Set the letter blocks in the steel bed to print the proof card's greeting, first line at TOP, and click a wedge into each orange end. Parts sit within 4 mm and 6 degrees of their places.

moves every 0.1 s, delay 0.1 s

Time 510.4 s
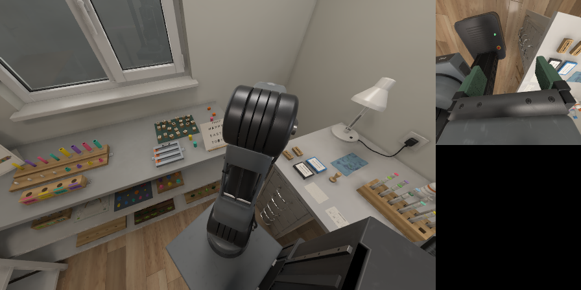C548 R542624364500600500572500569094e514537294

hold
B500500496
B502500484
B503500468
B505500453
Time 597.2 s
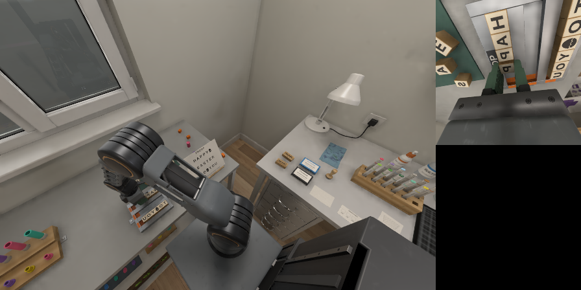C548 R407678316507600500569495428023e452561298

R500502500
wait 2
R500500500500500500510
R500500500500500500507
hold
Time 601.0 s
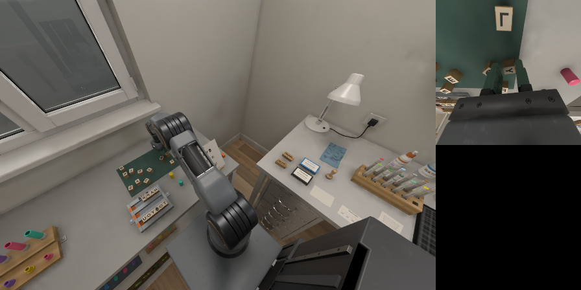C548 R417675388500600500555500583027e463579333

R499508499
R499511500
R500511500500500499492
R500507500
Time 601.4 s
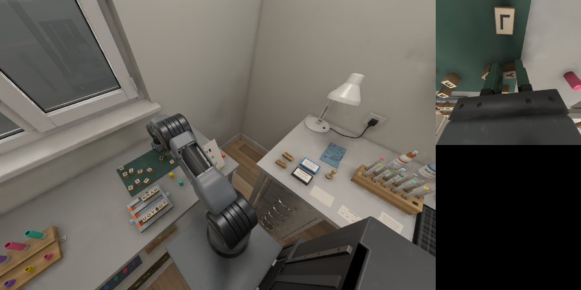C548 R417679388500600500556500583027e462581334

R500503500
hold
hold
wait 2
R500494500
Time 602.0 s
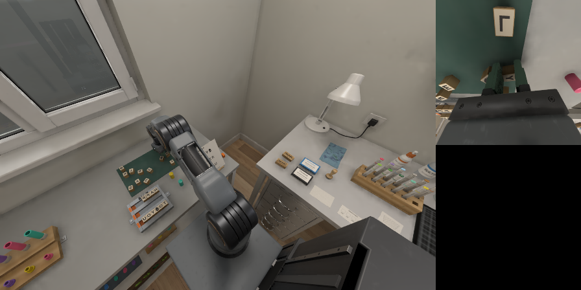C548 R417680388501600500556500583023e462582334

R500486500
R500479500
R500477498500499500500
R499481492499496500500
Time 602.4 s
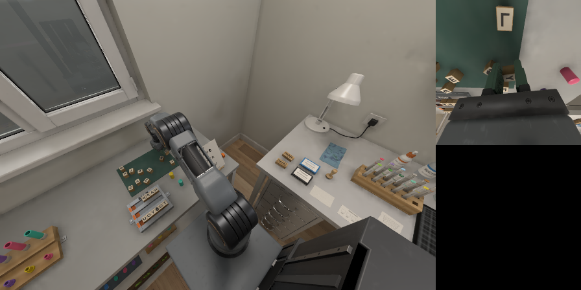C548 R417674388501600500555499583023e463579333

R497486484499492500500
R494491472499486499500
R491495460499480499500
R489498450498475499500
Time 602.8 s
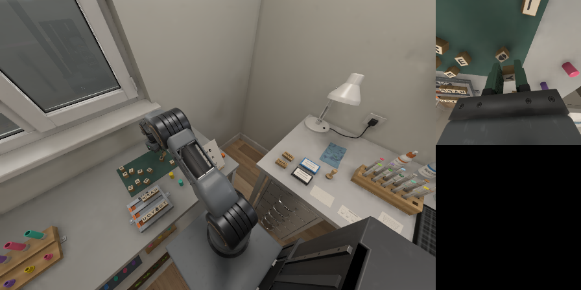C548 R415668378502600499541500591023e463572328

R489499445497472498500
R488499442497471498500
R488500442497471499500
R488501442496471500500
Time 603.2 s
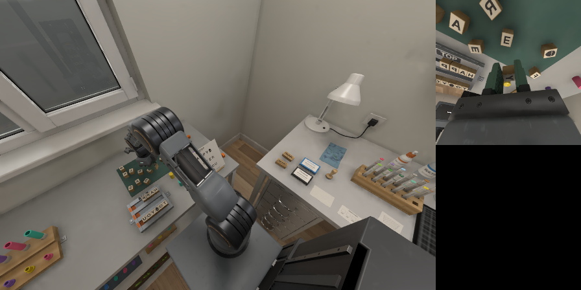C548 R410668353505600497499503600023e460564317

R488501442496471500500
R488503442496471499500
R488505444496471500500
R490507451496475500500
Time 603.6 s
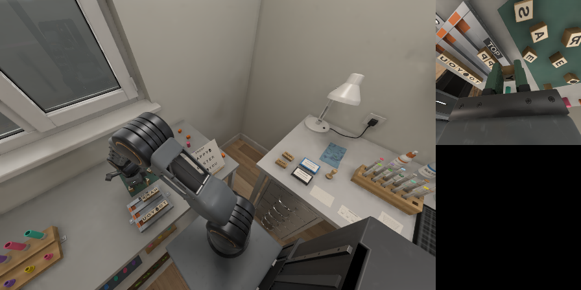C548 R405669328508600494455508589023e457560305

R492507460496480500500
R495506473497487500500
R497503485498492500500
R498501493
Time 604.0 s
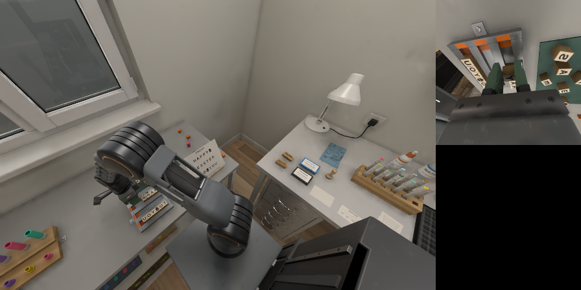C548 R402671312510599492433512573023e453560297

hold
hold
hold
hold
R501505501
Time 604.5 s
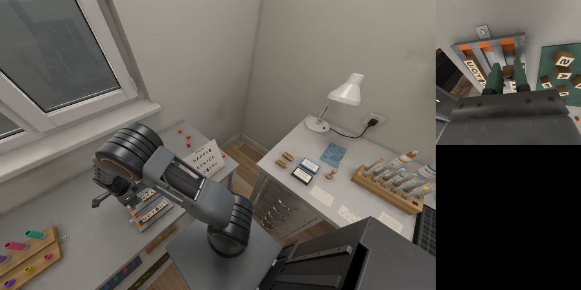C548 R402671311510599492432513572023e453560297

R503510502501500501500
R503511502
R502508502
R500505502
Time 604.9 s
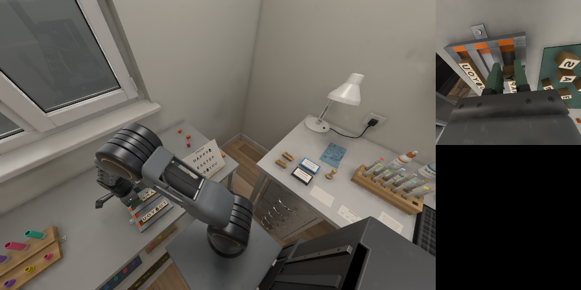C548 R403675312509599493431512572023e452561297

R499504501
R499503501
R499502501501500501500
R500503501503500503500
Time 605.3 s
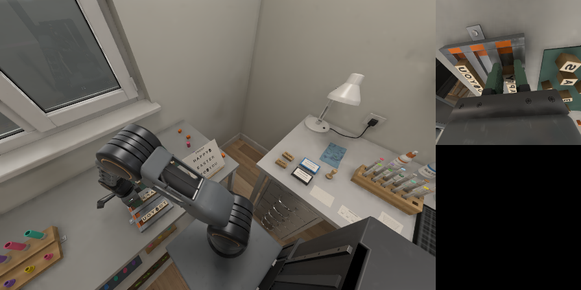C548 R403677312509599493432512572023e451563298

R500504500505500505500
R500504500506500505500
R501504500505500504500
hold
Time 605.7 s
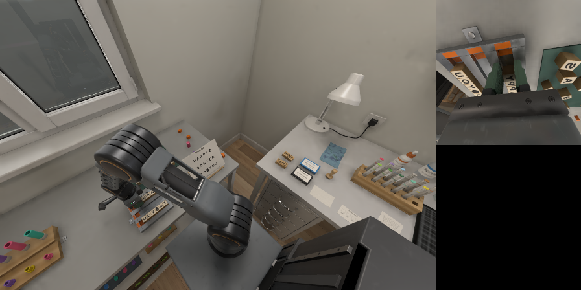C548 R403679312502600500431502572023e451562297

R500501500501500501500
hold
R500500500
R500500500500500500510
R500500500500500500507
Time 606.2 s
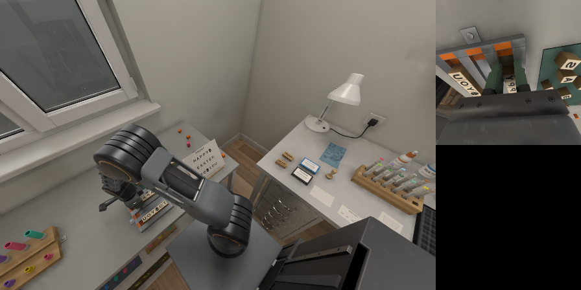C548 R403679312501600502431499572023e452561296

hold
hold
hold
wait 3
R500493500
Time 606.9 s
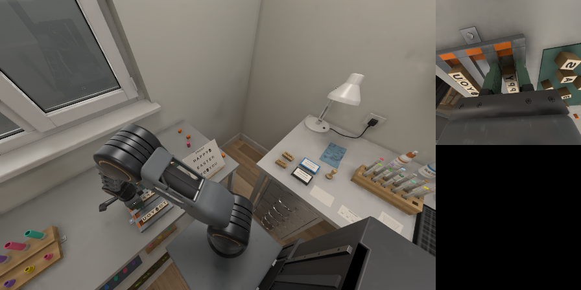C548 R403679312501600502431499572030e452561296

R500486501
R502484508500502500500
R504486517499506500500
R506489530499510500500
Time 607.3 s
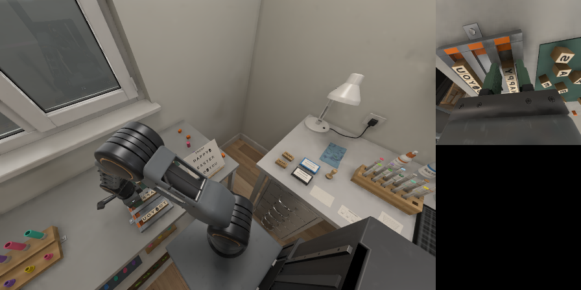C548 R403674313501600502432499573030e454558296

R509493541500514500500
R511497551500517500500
R513500558500519500500
R513502561501520500500
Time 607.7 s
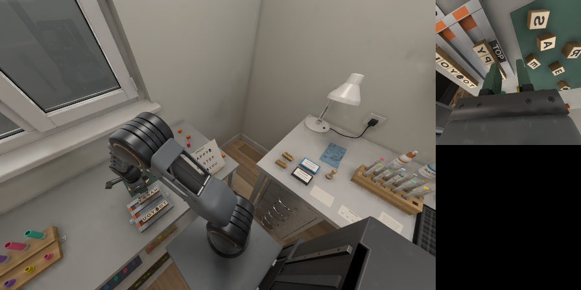C548 R407671331501600500448500586030e458558304

R513502560501520500500
R512504560500520500500
R512506559500519500500
R511508551500517500500
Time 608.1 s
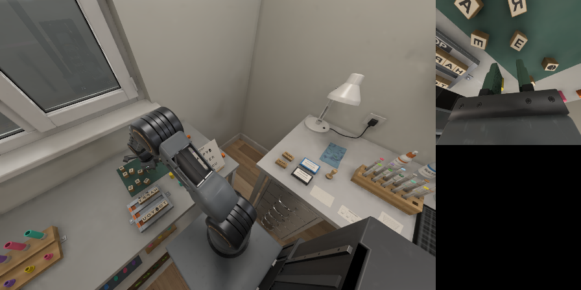C548 R412672358501600500477500597030e461564318

R509507541501514500500
R505506528501509500500
R503504517500505501500
R501502507500503500500
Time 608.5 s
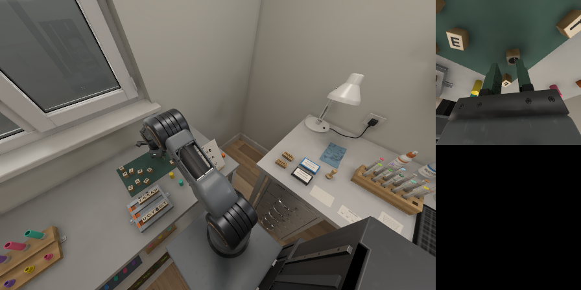C548 R416675376501600500498500600030e462573327

R501500502501501500500
hold
hold
R499504499
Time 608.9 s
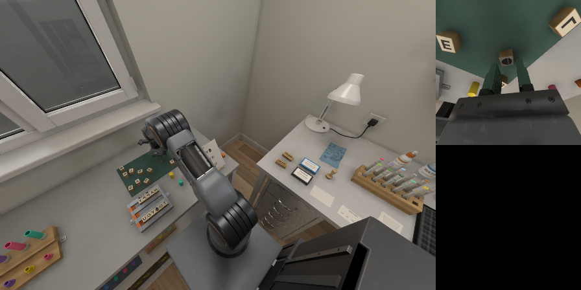C548 R417675378500600501500499600030e462574328

R498509499499500500500
R499511500
R500510500500500500489
R500506500
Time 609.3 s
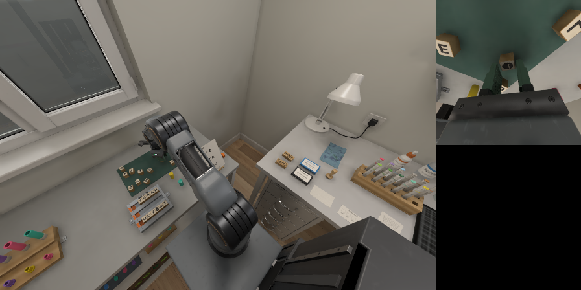C548 R416679378500600500500500600030e461576329

R500503500
R500501500
hold
hold
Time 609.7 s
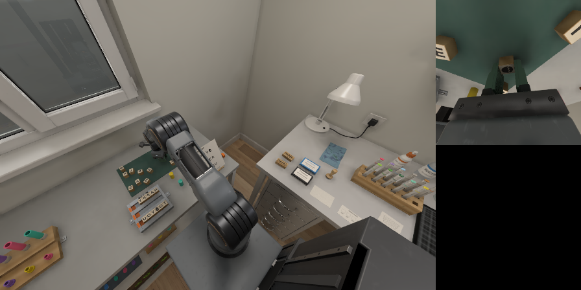C548 R416680378500600500500500600023e461577330

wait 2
R500493500
R500485500
R500480500
R500478499500501500500
